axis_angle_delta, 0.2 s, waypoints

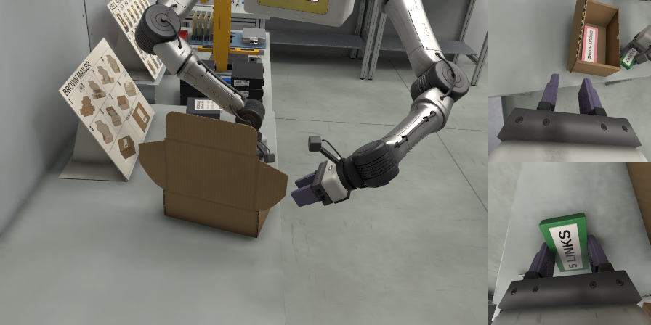R 359 -8 16, 0 0 -100, 90 -44 0, 55. L 601 207 163, 6 -79 -61, -100 -8 0, 35. Base. Camera 1438 373 762, -80 -29 -53, -37 93 5

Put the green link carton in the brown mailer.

right position: 0.0 0.0 6.0; rotation: 0.22 -0.49 -0.84 0.6; gripper: 3.5
left position: -0.1 0.0 0.0
base: 0.0 0.0 0.0
